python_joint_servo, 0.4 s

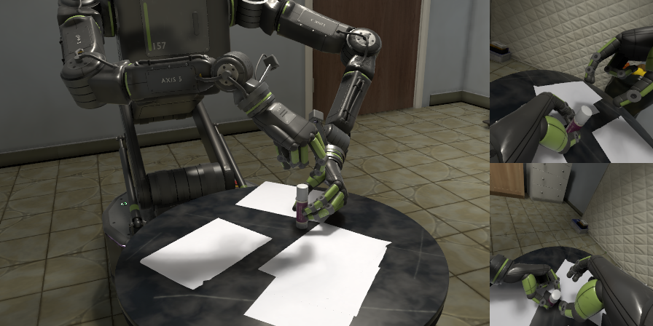R joints 69 4 -73 67 63 -57 27, 543 137 541, -17 19 -97, 79 62 -2, 45, tips 15 16 125, 24 77 126, 7 77 125, -10 40 66, -21 40 59. L joints 56 52 -101 91 116 20 29, 527 150 440, 25 -85 -46, -96 -29 1, 16, tips 15 -30 124, 22 -60 126, 7 -61 125, -10 -40 59, -21 -40 54. Torso joints 62. Camera 1306 -210 869, -89 28 -35, 31 95 -5
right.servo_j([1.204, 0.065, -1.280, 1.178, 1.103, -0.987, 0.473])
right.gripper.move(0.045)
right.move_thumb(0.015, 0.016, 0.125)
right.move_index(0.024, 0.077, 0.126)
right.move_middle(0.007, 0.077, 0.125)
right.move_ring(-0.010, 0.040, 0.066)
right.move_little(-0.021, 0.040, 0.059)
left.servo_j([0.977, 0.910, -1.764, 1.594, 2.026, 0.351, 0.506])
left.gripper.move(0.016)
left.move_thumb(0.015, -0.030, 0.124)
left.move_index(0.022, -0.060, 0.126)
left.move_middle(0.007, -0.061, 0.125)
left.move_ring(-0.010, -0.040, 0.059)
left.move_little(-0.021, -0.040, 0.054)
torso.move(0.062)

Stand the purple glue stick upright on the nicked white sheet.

right.servo_j([1.193, 0.079, -1.308, 1.268, 1.016, -0.993, 0.562])
right.move_thumb(0.015, 0.017, 0.124)
right.move_ring(-0.010, 0.040, 0.065)
left.servo_j([1.046, 0.938, -1.806, 1.659, 2.148, 0.356, 0.396])
left.gripper.move(0.001)
left.move_thumb(0.019, -0.064, 0.109)
left.move_index(0.020, -0.039, 0.118)
left.move_middle(0.005, -0.045, 0.117)
left.move_ring(-0.010, -0.042, 0.056)
left.move_little(-0.021, -0.041, 0.051)
